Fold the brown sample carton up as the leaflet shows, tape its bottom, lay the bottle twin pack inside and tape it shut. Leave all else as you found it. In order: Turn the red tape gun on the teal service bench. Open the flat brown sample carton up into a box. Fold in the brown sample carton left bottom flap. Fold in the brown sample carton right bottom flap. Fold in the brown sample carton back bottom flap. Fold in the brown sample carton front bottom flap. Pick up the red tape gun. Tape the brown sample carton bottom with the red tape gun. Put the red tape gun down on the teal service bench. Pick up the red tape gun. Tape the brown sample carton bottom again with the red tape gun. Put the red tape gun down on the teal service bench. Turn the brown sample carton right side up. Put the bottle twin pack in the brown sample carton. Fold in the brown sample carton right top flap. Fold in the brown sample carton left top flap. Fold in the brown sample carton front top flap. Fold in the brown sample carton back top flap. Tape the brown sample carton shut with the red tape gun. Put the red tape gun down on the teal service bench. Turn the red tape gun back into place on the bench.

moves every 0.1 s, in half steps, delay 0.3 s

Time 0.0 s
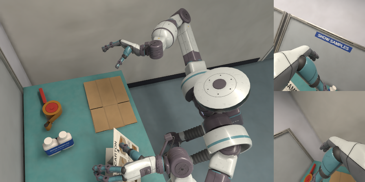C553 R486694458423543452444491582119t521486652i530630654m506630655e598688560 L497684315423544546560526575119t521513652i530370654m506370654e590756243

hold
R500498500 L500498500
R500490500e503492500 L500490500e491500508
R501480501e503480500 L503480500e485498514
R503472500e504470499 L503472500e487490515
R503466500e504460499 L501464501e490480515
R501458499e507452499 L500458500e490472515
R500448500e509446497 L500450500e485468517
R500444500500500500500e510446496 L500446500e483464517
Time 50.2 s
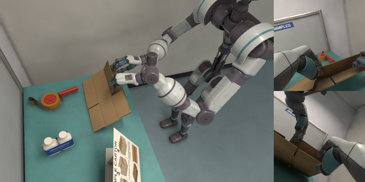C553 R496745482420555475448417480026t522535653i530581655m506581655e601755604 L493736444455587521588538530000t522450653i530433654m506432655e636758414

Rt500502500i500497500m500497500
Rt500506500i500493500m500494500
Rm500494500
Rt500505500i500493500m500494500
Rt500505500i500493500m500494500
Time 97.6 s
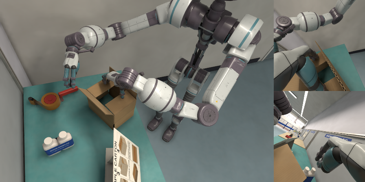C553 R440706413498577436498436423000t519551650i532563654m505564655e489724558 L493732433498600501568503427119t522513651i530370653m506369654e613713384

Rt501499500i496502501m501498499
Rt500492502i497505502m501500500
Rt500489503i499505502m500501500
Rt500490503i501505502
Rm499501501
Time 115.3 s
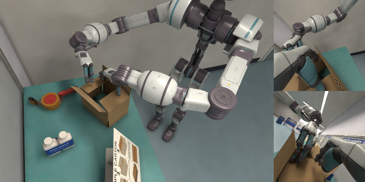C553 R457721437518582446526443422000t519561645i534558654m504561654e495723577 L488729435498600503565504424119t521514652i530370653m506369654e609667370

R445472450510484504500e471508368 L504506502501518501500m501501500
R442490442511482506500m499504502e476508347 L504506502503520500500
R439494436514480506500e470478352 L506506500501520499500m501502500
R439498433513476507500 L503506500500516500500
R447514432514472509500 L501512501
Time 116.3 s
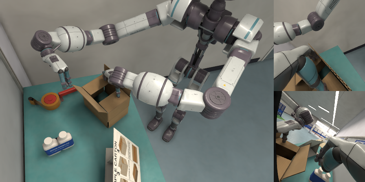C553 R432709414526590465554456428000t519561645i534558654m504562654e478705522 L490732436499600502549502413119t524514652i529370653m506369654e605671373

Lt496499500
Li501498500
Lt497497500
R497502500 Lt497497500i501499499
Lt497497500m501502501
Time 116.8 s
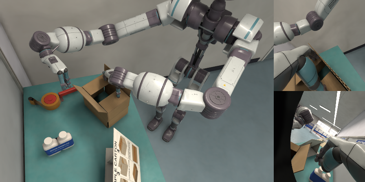C553 R432709414525591466554458427000t519561645i534558654m503562654e477704520 L490732437499600502550502413119t522515651i529372654m506369654e605671373

Lt498496501
Lt498495501i501500500m500503501
Lt498495501i501503501
Li501505502
Li501506503m500504501
Lt499496501i500505502
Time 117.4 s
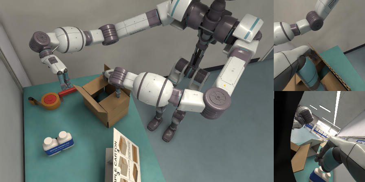C553 R432709414525591466554458427000t519561645i534558654m503562654e477704520 L490732436499600502550502413119t521513651i530372653m506369655e605671373

Li500502500
Li500495498
Li500492498
Lt500497500i500494499m500503500
Li500495499
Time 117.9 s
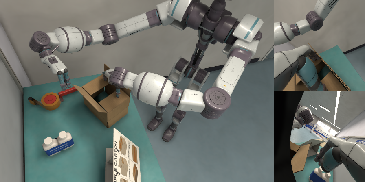C553 R432709414525591466554458427000t519561645i534558654m503562654e477704520 L490732436499600502549502413117t521512652i530379656m506369655e605671373

Lt500496501
Li500497499
hold
Lm501502500
R509524495500496500500
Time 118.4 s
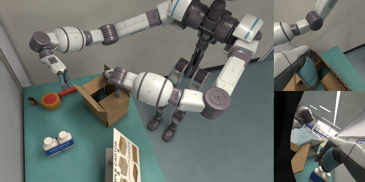C553 R432709414525591466554458427000t519561645i534558654m503562654e477704520 L490732436499600502549502413119t522511651i530371654m506370655e605671373

R524562485500492500500 L499508501
R538576491500490500500
R544560505500492500500 L500508500
R545520527 Li500501500
R547490541500500500500 Lt499498500m500501500
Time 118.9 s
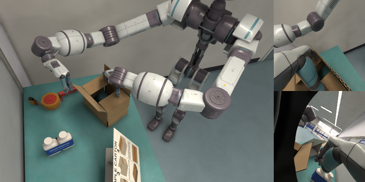C553 R435717412527591467557458429000t519561645i534558654m503562654e478706519 L490733436499600502549502413119t522511652i530369653m506371654e605671373

R548474551500504500500e505522578 Lm499501501
R552480555501508499500 Lm499500501e500498500
R554494557500514497500 Li500500501
R551506554499524499500 Lt499498501
R545524548497530497500 Lt498499500
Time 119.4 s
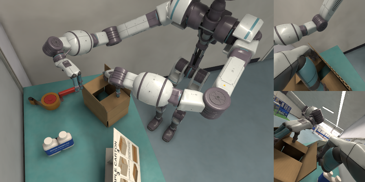C553 R448718421526591467557458429000t519561645i534558654m503562654e482715531 L490733437499600502549502413119t522510652i530370653m506371654e605671373

R537532539496534496500 Lt498498500m499500500
R526538528496528496500 L494498497501494501500
R518542516500518497500 L490488493501484501500
R508538506503504500500i502506502m500503502 L483474488500474500500m499500500
R500532497504492502500 L481462485500466500500t500502501
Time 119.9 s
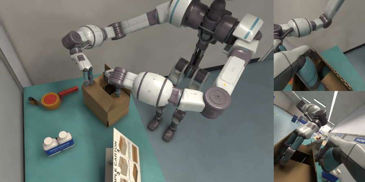C553 R459722432518590461539457418000t519561645i533558654m503562654e489723558 L490733437499600502549502413119t522510652i530371654m506371655e605671373

R494526494504482502500 L483440488501466501500t500505500m500499500e512442486
R493530493504478502500 L493420490503474503500e516436485
R494534494501482501500 L499416493501480501500e516440488
R497542497i502507502m499504502 L501430499501484501500t501501500e513450493
R499538499 L501458504500490500500
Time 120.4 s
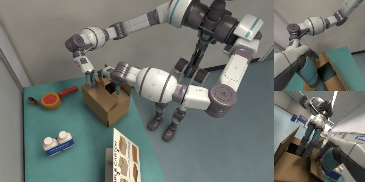C553 R461729433519591463542459419000t519561645i534559654m504562655e492726562 L486722434498600502569503428119t521512652i530371654m505370655e607662371

L499480501500496500500
R492492491503496500500 L499488501500494500500
R481450480504490499500 L499476499500488500500
R474430470503486500500 L506464506501480501500
R478446465500486500500t497489503m500503501 L518472519503472506500
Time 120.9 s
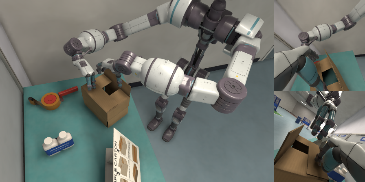C553 R461733433520591464547458422000t519560645i534560654m503563655e492727559 L487709434497600502576503435119t521514652i530371654m505370655e610651369

R487480463500488500500i500503500 L533490535503468509500e531446489
R487496460500488500500t502509497i498494498m501496497 L538494543504466510500e530440491
R484502460500488500500t503512497m501495497 L538496546505464511500e527448494
R484512460499490499500t503511498i498496498 L538504546505464511500
R487514463499490499500t502505500i498499499m501497499 L537508545504464513500
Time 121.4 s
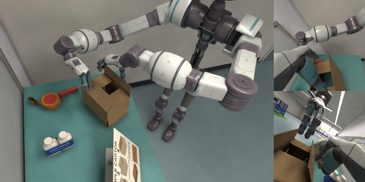C553 R456723425525591467555459427000t516550648i534561655m503565656e486721545 L491704439493600502588507454119t522513652i530371654m505370655e614641367

R489516471500492500500t502498502i499503501m501500500 L534510542504466516500
R495520483501494501500t501495502i500504501m501500500 L530518540502468520500
R497526491t501495502 L527524537501470524500
R500528497499498501500 L525530537498472527500e489592500
R500530500499498501500t501498501 L523532536498474527500e483596505
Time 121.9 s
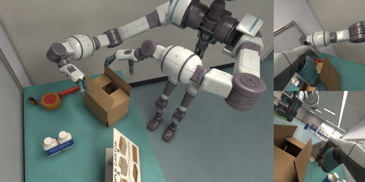C553 R452725417529591469561458433000t517555649i532562655m504565655e484718531 L500705450480598503597520483119t522513652i530371654m505370655e619637365

R499530501500498500500t502505499i499496499m501497499 L522534537498474527500e476600515
R501534501501498499500t503517494i498488495m501493496 L523538536498472527500e468604522
R500528500500498500500t504520493i498486494m501492496 L523536536496472528500e462600530
R500530500t502511496i498492497m501496498 L523538539496472528500e458598540
R500524500500498500500t502503499i498499499m501498499 L516530529498478521500e467572535
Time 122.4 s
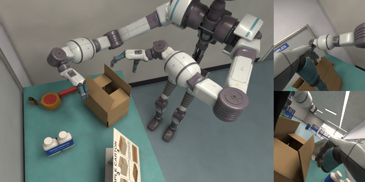C553 R452733416529591469562458434000t519553650i532562655m505564655e485720529 L506712459458591495590542507119t522513652i530371654m505370655e617661365

Rt501495501i498504501m500501500 L508514514e480534519
L501506501
Rt501496501
Rm500499500
hold
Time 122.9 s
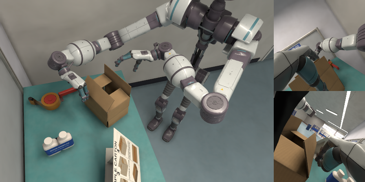C553 R452738416530590470563457435000t518554650i532563654m505565655e486721529 L509717466444582486579558521119t522513652i530371654m505369655e609680372

R500502503
R500500503i500499500
Rt501506499i500495499m501497499
Rt503518494i499487495m501493497
Rt503519493i499487494m501493496
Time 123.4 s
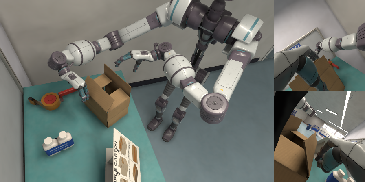C553 R452738416530591470563458435000t519551650i532564655m505564655e486722529 L509717465445582486579557520119t522513652i530371654m505369655e609680373

Rt502511496i498493497m501496498
R503500503t501502499i498500500m500499499 L497506500
R508500512t500495501i498504502m500501500 L486530491
R512500519 L472548479e510520502
R508502514 L459540462e513508496
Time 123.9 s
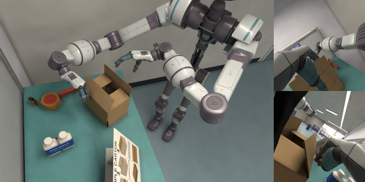C553 R453738416530591470563458435000t519555650i533560654m505563655e486722529 L509717465445582486580557520119t522513652i530371654m505369655e609680373

Rm500499500 L449518452e513492490
L446522446e514496492
Rt501500500 L450540448e514508495
L459558456e511522500
R499494501i500499500 L470568468e510534504
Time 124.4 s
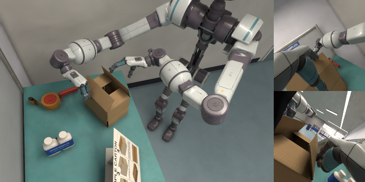C553 R454737419530591470563458435000t519551651i532563655m505564655e486723532 L500725458444582486579557520119t522513652i530371654m506371655e611682372

R494464497500506500500 L482566481e507536507
R493432501500512500500t501501500 L492552488e504528507
R502418534501518501500 L497532494e501516504
R515438565501522501500 L499518499m499505501e500508503
R526476574501526501500t501501500 Lm499506501
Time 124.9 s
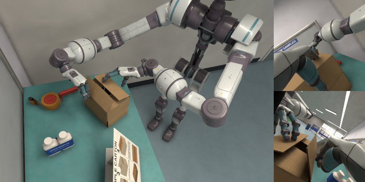C553 R454733418529591469561458433000t519551651i532562655m505564655e486722532 L492739450444582485579558520119t522513652i530371654m506366654e614688372

R530512563500524500500 Lm499507501
R524550540500516497500e529524580 L499500499m500507501
R515564519 L495496491i501500500m500507501
R507548504 L483494483
R501524499500500500500t503512496i499492496m501495497 L477496475m500506501
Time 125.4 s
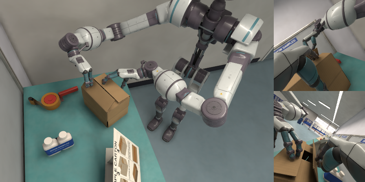C553 R459725432520592465548460422000t519551651i532563655m505564655e488722554 L492741450444581486579558520119t522513652i529370654m505367654e614690373

Rt505523491i498484492m501491495 L475502474e497488500
Rt506527488i497482490m501490494 L481510477e497492500
R501508499t506526489i496487492 L488508487i500498499m500502501
L496508493m499500501
Rt509522490i501487493
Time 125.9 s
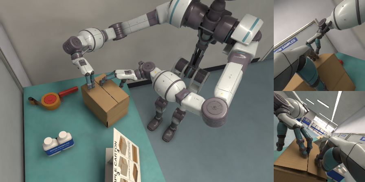C553 R460732434520591465546459421000t518556650i533554652m505563654e491725560 L487740445444582486579558520119t522513652i530372654m506373654e614688372

Rt511522491i502487494 Li500496499m499500500
hold
Ri501487493 Li500495498m499499500
Li500498499
R496500493t507516492i498490495m502489494 Lm499498500
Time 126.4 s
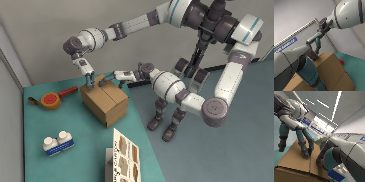C553 R460732434520591465546459421000t515559649i529557652m504566655e491725560 L487741444444582486579558520119t522513652i530372654m506372655e614688372

R489488486t505510495i498495498m502491496
R488492484t504503498i499499500m502494497 Lm499498500
R493510490t503497501i499503502m501497499 Li500496499
R499522499t502492502i501506502m500498499 L494504494
R500518500i501507502m500499500 L490502487i500496499
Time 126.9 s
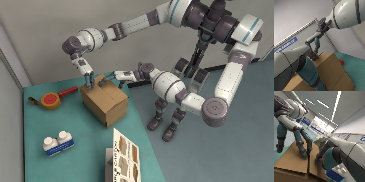C553 R459730432520591465546459421000t517560649i532557652m504566655e490725558 L487741444444582486579558520119t522513652i530373654m506370654e614688372

L488500484
Rt502494502i502507503 L489500486i500499500m499497500
L493502490i500501500m499495500
Rt501494501i503507502 Lm498494500
Lm498493499
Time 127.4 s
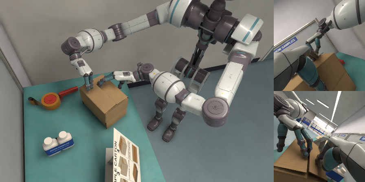C553 R458731432520591464546459421000t516556649i531557653m504566656e490725557 L486740443444582486579558520119t522514652i530369653m507373655e614688372

Ri502505502 Lm497492499
Rt502508497i500495498m500495497 L495510491
Rt505520492i498486493m501491495 L490524487i500495498m497491499e498506504
R497490503t504515495i497490495m501495497 L489530486i500494498e498508504
R488450511501500501500t502493502i497508501m501508500 Lm497493499
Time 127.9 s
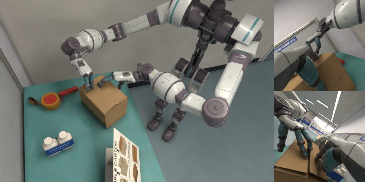C553 R458731432520591464546459421000t517554649i534563655m505566655e490725557 L485741443444582486579558520119t522514652i530374655m507373655e614687372

R474428522500502508500t501469505i497531504m500518501
R461440532499504523500t501461506i499537504m499524501 L497508500i501501500m499501500
R448466544498506538500t502470504i499526501m501516500 Li501502501m500503500
R436488549497508547500t502483501i498510499m501512499 Li501503501m500505501
R434506552497508549500t501495500 Li501503501m501506501
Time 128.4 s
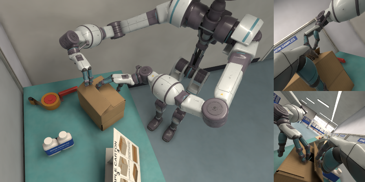C553 R455721435516592465547461421014t519543651i532576655m504578655e488721558 L484744441443581486579558520119t522514652i529367652m504363654e614689372

R435522548497508549500t501500500m501503500 Li501505502m501507501
R441540545499506545500 Li501506502m501508501
R447556540499506540500 Lm501508502
R450572537498506535500 Li501506502m501509502
R454584536498506532500 Lm501509502
